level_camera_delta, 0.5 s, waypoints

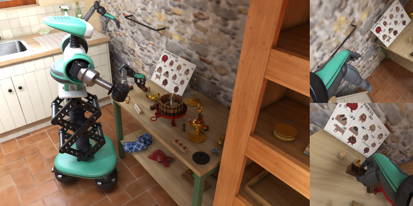R -111 1019 1818, 17 99 2, 89 -16 43, 11, tips 15 29 124, 15 65 125, 7 45 63, -10 43 56, -22 42 51. L -372 697 2250, 0 100 0, -95 0 -31, 96, tips 15 12 123, 21 -106 124, 4 -106 125, -13 -107 122, -28 -104 102. Base. Camera 1889, 0 55 84, 100 1 0

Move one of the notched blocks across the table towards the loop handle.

R450579543499500500489t501519494i503481494m500499501r500500500l501500500 L500500500 B500500500
